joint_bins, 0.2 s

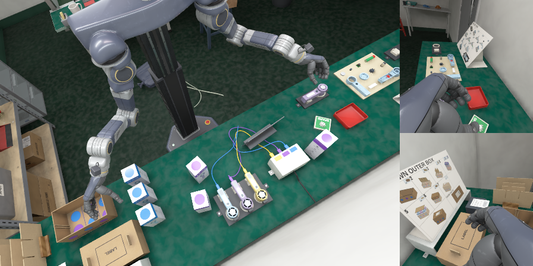R joints 90 20 -49 113 4 -72 73, 421 -535 327, 69 -1 -72, -2 -100 -1, 88, tips 15 -5 124, 21 98 125, 4 98 125, -12 98 122, -28 98 105. L joints 99 38 -81 108 7 -65 98, 474 499 307, 71 -6 -71, -8 -100 0, 37, tips 15 -20 124, 21 -73 125, 4 -73 125, -13 -73 122, -28 -76 109. Torso joints 746. Base. Camera 739 -220 1111, -42 16 -90, 56 82 -12

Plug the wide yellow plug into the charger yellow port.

128 128 133 125 121 132 136 233 128 128 128 128 128 128 128 128 128 128 128 128 128 128 128 128 128 128 128 128 128 128 100 128 128 128 128 128 128 128 128 128 128 128 128 128 128 128 128 128 128 128
